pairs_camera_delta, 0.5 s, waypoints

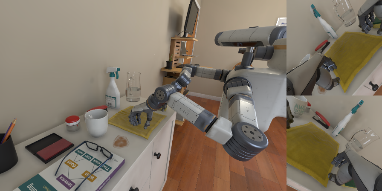R 96 76 821, -9 93 36, -87 -25 43, 28, tips 15 25 124, 21 68 126, 4 68 125, -12 69 122, -27 71 109. L -6 133 636, -10 92 38, 71 33 -62, 28, tips 15 -25 124, 21 -68 125, 4 -69 125, -13 -69 121, -28 -71 109. Camera 396, 5 -94 -34

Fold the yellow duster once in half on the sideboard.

R: position x=+12 y=+35 z=+6 rotation rx=+0.0 ry=-0.2 rz=+0.5 grip=-1 thumb thumb_x=+0 thumb_y=+0 thumb_z=+0 index index_x=+0 index_y=+0 index_z=+0 middle middle_x=+0 middle_y=+0 middle_z=+0 ring ring_x=+0 ring_y=+0 ring_z=+0 little little_x=+0 little_y=-1 little_z=+0 | L: position x=+14 y=+36 z=+3 rotation rx=-0.2 ry=+0.6 rz=-0.3 grip=-1 thumb thumb_x=+0 thumb_y=+0 thumb_z=+0 index index_x=+0 index_y=-1 index_z=+0 middle middle_x=+0 middle_y=+1 middle_z=+0 ring ring_x=+0 ring_y=+0 ring_z=+0 little little_x=+0 little_y=+0 little_z=+0
